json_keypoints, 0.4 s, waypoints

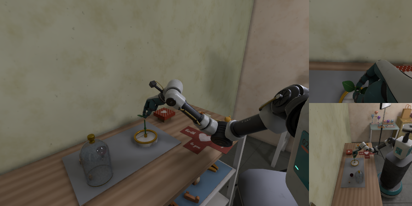R 570 -395 170, 43 33 -84, 60 -80 0, 3, tips 15 33 124, 16 57 125, 7 45 63, -10 43 56, -22 41 51. Base. Camera 321 293 540, 25 -89 -38, -97 -26 -3
{"arm": {"points": [518.4, -433.8, 270.7, 563.1, -385.4, 169.7, 577.0, -404.1, 169.6], "thumb": [15.4, 32.7, 123.9], "index": [16.3, 57.1, 125.3], "middle": [6.8, 44.9, 63.2], "ring": [-10.0, 42.6, 55.9], "little": [-21.8, 41.5, 51.3]}, "base": [0.0, 0.0, 0.000]}

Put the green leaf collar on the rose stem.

{"arm": {"points": [519.2, -434.4, 264.0, 564.8, -387.1, 163.0, 576.8, -403.2, 162.9], "thumb": [16.6, 43.6, 120.8], "index": [17.5, 47.3, 122.0], "middle": [6.7, 44.3, 63.7], "ring": [-10.1, 42.8, 55.6], "little": [-21.2, 41.1, 51.7]}}
